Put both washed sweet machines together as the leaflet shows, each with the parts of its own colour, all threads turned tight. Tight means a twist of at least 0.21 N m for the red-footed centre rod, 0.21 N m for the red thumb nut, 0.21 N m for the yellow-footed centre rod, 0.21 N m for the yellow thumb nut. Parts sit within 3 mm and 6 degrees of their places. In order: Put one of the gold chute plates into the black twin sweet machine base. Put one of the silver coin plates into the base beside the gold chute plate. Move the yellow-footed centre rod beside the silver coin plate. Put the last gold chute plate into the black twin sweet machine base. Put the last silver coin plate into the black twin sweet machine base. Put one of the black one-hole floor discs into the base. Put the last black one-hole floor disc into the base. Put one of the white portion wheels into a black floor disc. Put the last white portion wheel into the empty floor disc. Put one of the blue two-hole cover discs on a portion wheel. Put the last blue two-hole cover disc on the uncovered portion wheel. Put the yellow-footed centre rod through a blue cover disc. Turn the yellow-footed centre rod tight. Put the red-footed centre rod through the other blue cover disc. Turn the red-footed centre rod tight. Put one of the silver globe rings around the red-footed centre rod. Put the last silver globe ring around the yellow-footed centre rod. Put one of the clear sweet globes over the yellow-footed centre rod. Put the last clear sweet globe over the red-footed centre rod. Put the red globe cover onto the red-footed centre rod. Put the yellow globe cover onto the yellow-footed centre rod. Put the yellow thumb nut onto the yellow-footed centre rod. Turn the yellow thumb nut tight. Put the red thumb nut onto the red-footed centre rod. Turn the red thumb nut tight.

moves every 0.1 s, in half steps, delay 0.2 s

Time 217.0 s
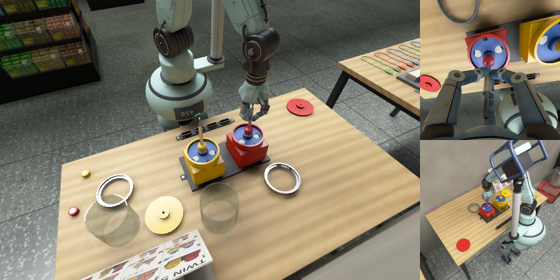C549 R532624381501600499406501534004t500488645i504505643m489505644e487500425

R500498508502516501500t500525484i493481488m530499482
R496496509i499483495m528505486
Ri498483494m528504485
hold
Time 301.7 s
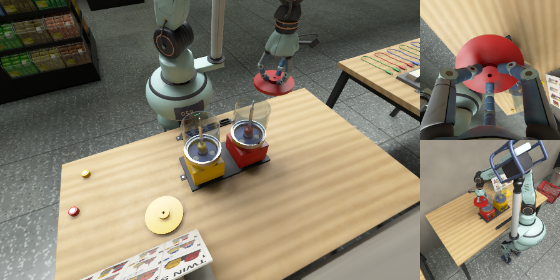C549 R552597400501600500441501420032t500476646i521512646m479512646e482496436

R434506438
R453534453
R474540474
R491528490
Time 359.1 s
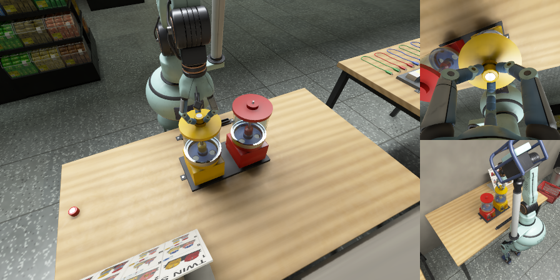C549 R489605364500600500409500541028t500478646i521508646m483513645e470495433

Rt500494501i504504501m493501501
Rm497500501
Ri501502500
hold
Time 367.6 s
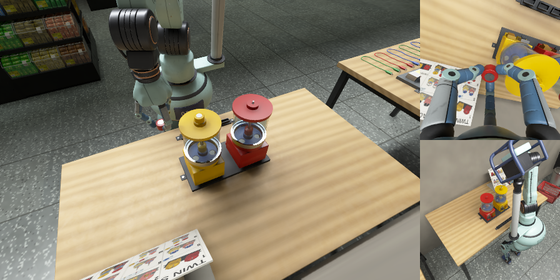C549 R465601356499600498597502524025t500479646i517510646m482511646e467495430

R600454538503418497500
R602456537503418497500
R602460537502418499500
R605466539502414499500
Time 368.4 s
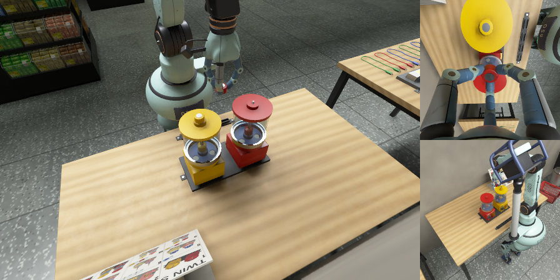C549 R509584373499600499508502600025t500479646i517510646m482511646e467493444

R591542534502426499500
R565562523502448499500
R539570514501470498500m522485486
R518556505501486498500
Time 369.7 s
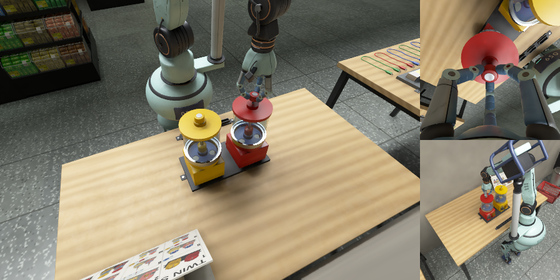C549 R533601382500600499444501583025t500479646i517510646m481510646e478495434

R498512501501500487500
R498512501500500492500
R500510500
hold
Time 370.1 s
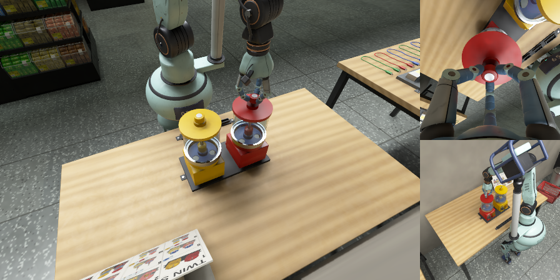C549 R533603382507600500444504583025t500479646i517510646m481510646e476495435

R500502500
Ri480486488
hold
hold
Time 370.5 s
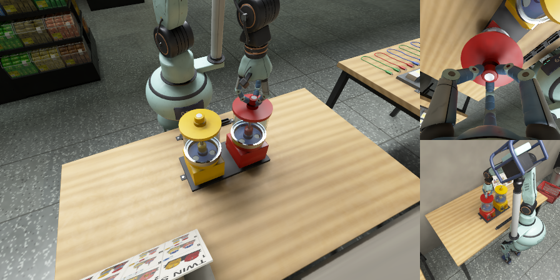C549 R533604382509600499444506583026t500479646i517510646m481510646e476495435

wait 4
R500502500t500510496i489493495m511492494
Rt500500501i499500500m501500500
Rt500498500i502501500m498501500
Rt500496499i504502500m497502500
Rt500493499i507504500m494504500
Rt500493500i507504500m494504500
Rt500496501
Rm498501501
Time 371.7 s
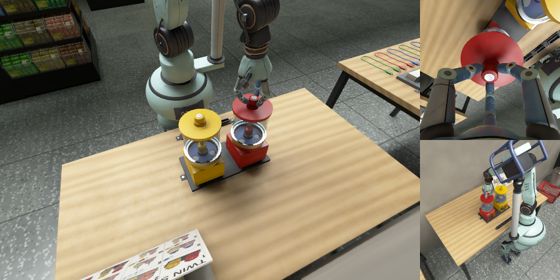C549 R533604382509600499444505583037t500473646i523513646m477513646e476495435

R500498500501500502500t500502500i497498500m503498500
R501498498500500506500t500507498i489494497m510494497
R501498498499500511500t500503499i497498499m504498499
R502498499499500513500t500511497i489494496m512493496
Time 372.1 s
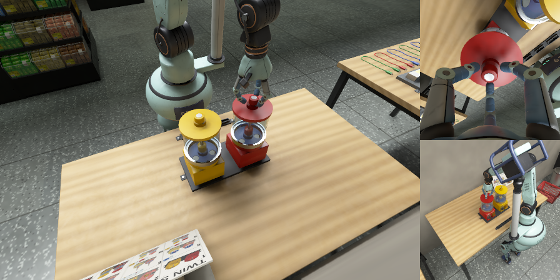C549 R533604382508600500444505583041t500471646i525514646m475514646e476495435

R502498499500500508500t500498501i504503502m497502502
R500498500m496502502
Rt500494502i505503502m495503502
Rt500498501
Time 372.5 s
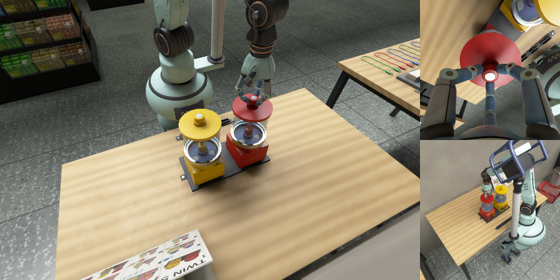C549 R533604382501600499444501583032t500476645i520512645m479512646e479496433

Rt500504500i496498500m504497500
Rt500505500
Rt500505500i496497500m506497499
Rt500501500i499499500m502499499
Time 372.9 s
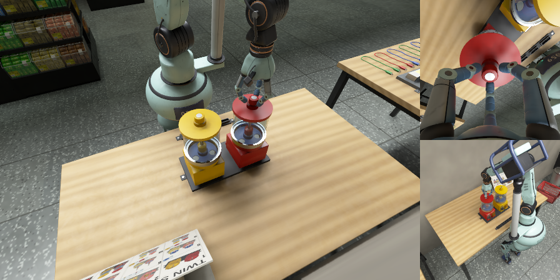C549 R533604382501600499444501583035t500475646i522513647m477513647e478496433

Rt500506497i491495496m510494495
Rt500512494i484491491m518490491
Rt500511495i486492493m516491492
R500502500t500513494i483490491m519489490
Rt500516492i479488488m523487486
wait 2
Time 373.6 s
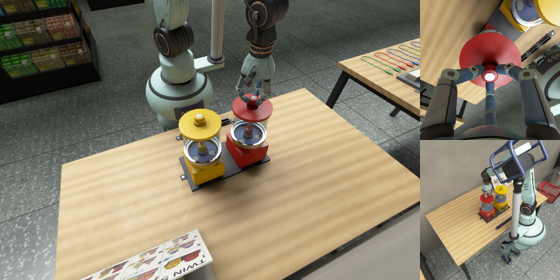C549 R533604382501600499444501583026t500479645i518510645m481511646e479496433

R502502499500528500500m522486487
R502502499500558500500
R502502499502586499500
R502502499502608499500t500519490i475486484m525483483
R502500499501616502500t500522488i472485481m528481480
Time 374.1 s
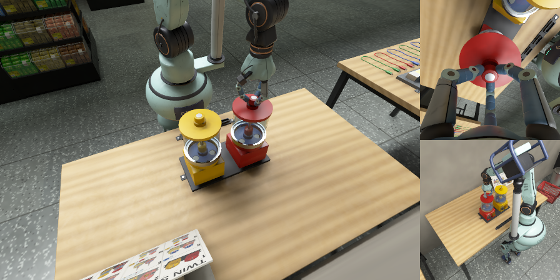C549 R533604382501600499470501595025t500479645i518510645m482511646e479496433

R502500499501616502500t500524486i470483478m530480477
R501500498502618499500t500524487m530480478
R499500498502620499500m529480478
R499500498500618500500i469484478
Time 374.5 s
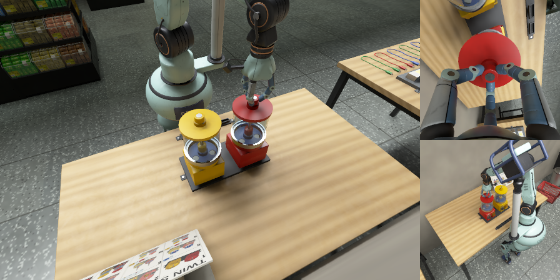C549 R533604382500600499544500590025t500480645i518510645m483511645e479496433

R499498498500620500500
R499498498502618499500
R499498498502616499500m528479479
R499498498501618502500
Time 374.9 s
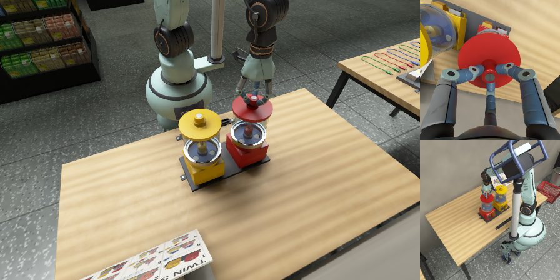C549 R533605382501600499599499510024t500480645i518509645m484511645e479496433

R500498500501618502500
R499498498502618499500
R499498498501618498500
R500498500502618499500i470485479m527479479
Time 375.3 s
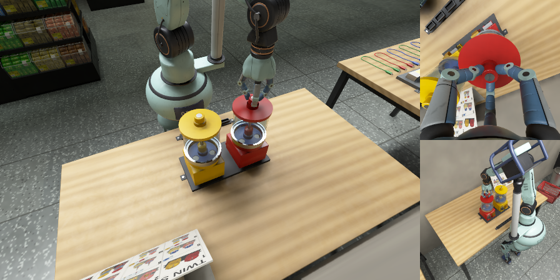C549 R533605382500600499571499430024t500480645i517509645m483511645e479496433

R500498500502618499500
R500498500500618500500
R498498501500618500500
R500498500502616499500i471485480m527480480
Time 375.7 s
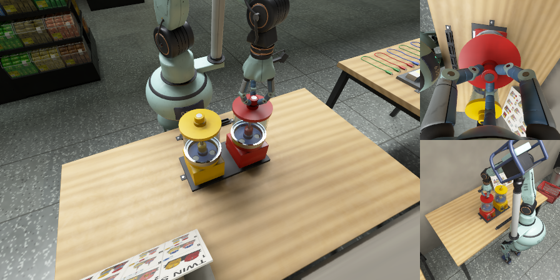C549 R533605382501600500488500401024t500479645i517509645m483510645e479496433

R500498500502618499500
R500498500500618500500
R501498502500620500500
R501498502499616498500t500523487i472485481
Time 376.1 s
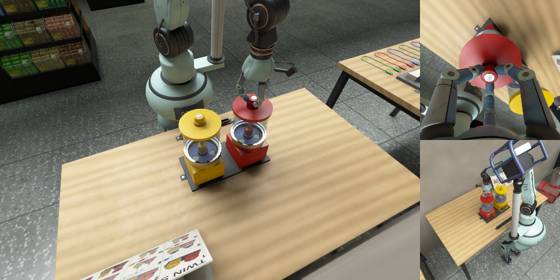C549 R533605382500600500416500446024t500479645i517509645m482510645e479496433

R500498500500612500500t500518491i478488487m521485487
R502498499500594500500t500506498i492496497m508494497
R502498499500572500500t500499500i501501500m499500500
R502500499500540500500t500498500i502501500m499500500
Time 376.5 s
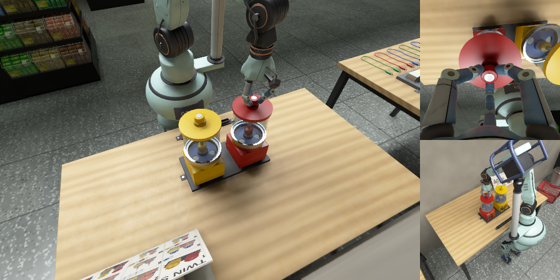C549 R533605382501600500402501519024t500479645i517509645m482510645e479496433

R502500499500514500500
hold
hold
R500502500498496501500t500494500i504503499m495501499
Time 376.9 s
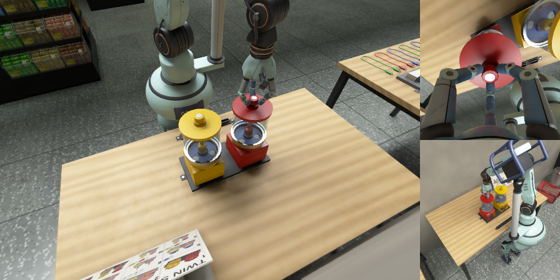C549 R533605382501600500414501552030t500477645i520511646m480513646e479496433

R500500500498490501500t500491501i508505500m491503500
R500500500500468500500m490504500
R500500500500444500500i505503501m495503501
R500500500500416500500
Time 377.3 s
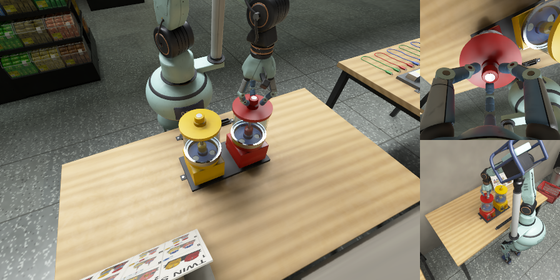C549 R533605382501600499411501546042t500471646i525514645m475514646e479496433

R500500500500394500500
R500500500500386500500t500499500m501500500
R500500500500382500500
R500500500499384498500
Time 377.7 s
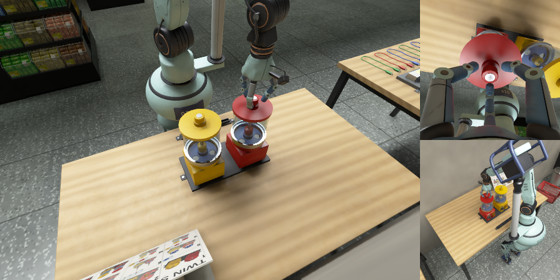C549 R533605382500600500402500480048t500468646i528516646m471516646e479496433

R500500500499384498500
R498500501498384501500
R500500500498384501500
R500500500500384500500
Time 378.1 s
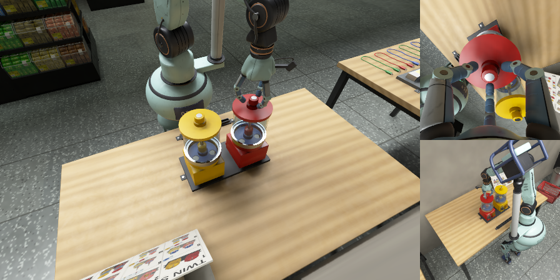C549 R533605382501600500454500411049t500467646i528516646m472516646e479496433

R500500500500382500500
R500500500500382500500
R500500500500382500500
R500500500498384501500
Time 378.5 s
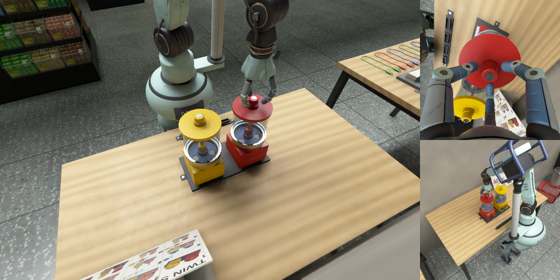C549 R533605382501600500539499408049t500467646i528516646m472516646e479496433

R500500500498384501500
R500500500500384500500
R500500500500384500500t500504500i497498500m504498500
R500500500498382501500
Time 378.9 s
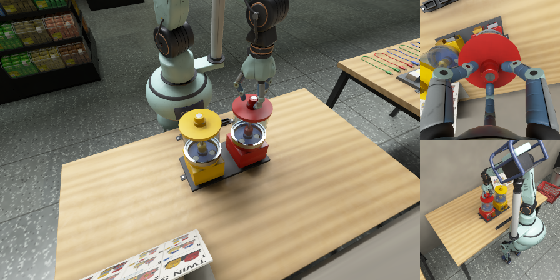C549 R533605382501600499596499472049t500467646i528516646m472516646e479496433

R500500500498382501500t500504500i497498500m504498500
R500500500500382500500t500503499i496498499m504497499
R500500500500382500500t500511496i486492494m514492494
R500500500500384500500t500503499i496498499m504497499
